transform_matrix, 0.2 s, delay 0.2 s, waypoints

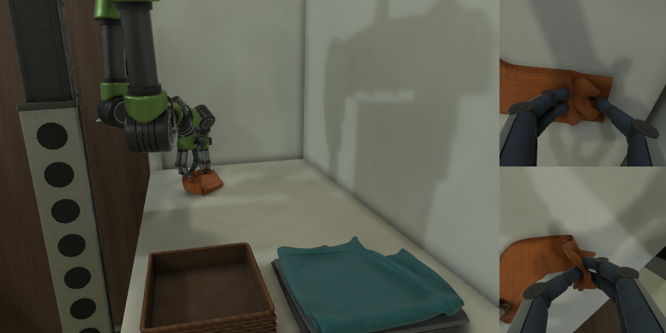R 249 163 82, -6 -5 -100, -82 -56 8, 0, tips 0 -5 141, 12 7 144, -12 7 144. L 359 391 20, 0 -6 -100, 6 100 -6, 39, tips 0 29 146, 12 -28 147, -12 -28 146. Base. Camera -12 -1067 469, 35 89 -28, 93 -38 -3
right matrix: 0.565 -0.822 -0.062 0.249 -0.825 -0.563 -0.050 0.163 0.006 0.079 -0.997 0.082; gripper: 0.000; thumb: 0.000 -0.005 0.141; index: 0.012 0.007 0.144; middle: -0.012 0.007 0.144
left matrix: -0.998 0.058 -0.004 0.359 0.058 0.997 -0.057 0.391 0.001 -0.057 -0.998 0.020; gripper: 0.039; thumb: 0.000 0.029 0.146; index: 0.012 -0.028 0.147; middle: -0.012 -0.028 0.146
base: 0.000 0.000 0.000

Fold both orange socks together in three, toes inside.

right matrix: 0.568 -0.821 -0.066 0.253 -0.823 -0.565 -0.056 0.166 0.009 0.086 -0.996 0.085; thumb: 0.000 0.010 0.133; index: 0.012 -0.006 0.138; middle: -0.012 -0.007 0.138
left matrix: -0.998 0.058 -0.004 0.358 0.058 0.997 -0.058 0.391 0.001 -0.058 -0.998 0.020; thumb: 0.000 0.030 0.146; index: 0.012 -0.029 0.147
